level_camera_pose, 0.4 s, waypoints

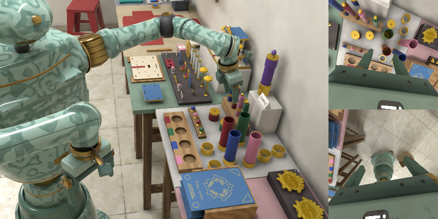R -157 657 528, 0 100 0, -62 0 -78, 110. L 272 690 987, 24 97 7, 29 0 -96, 56. Base. Camera 941, 2 61 79, 100 -4 0
R461664382500600500438500422110 L568673497524597507529500404056 B500500500

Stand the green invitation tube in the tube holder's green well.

L585692499525596508534499406056
